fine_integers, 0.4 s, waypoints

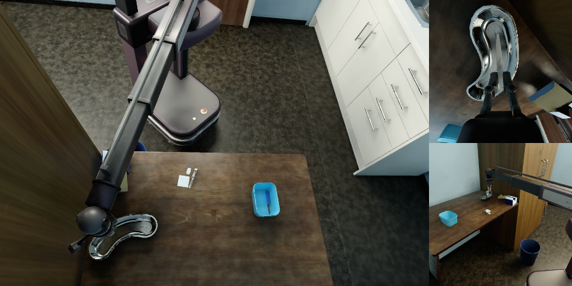R 581 -874 868, -1 0 -100, -100 0 1, 8. Camera 857 -799 1818, -24 41 -88, 73 68 12
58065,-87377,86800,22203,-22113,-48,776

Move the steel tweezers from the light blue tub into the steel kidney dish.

58044,-87382,81957,22202,-22108,-44,22
